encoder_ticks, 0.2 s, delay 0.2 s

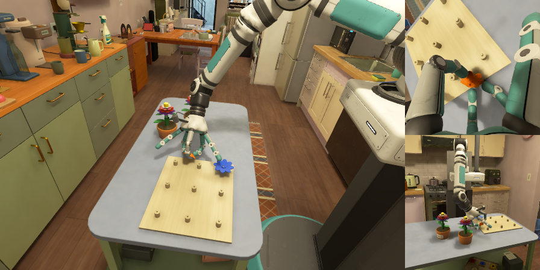R joints 10 66 84 50 52 38, 614 50 32, -1 61 -79, 5 -79 -61, 37, tips 0 -27 132, 111 -36 131, 15 22 133, -15 21 132, -111 -36 131. Torso joints 752. Base. Camera 449 639 546, 17 -81 -57, -97 -24 6
2165,2795,3006,2611,2634,2475,37,0,-27,132,111,-36,131,15,22,133,-15,21,132,-111,-36,131,752,0,0,2048

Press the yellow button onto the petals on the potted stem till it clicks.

2142,2758,3016,2495,2587,2484,36,0,-26,132,111,-36,131,15,21,132,-15,20,132,-110,-36,131,752,0,0,2048
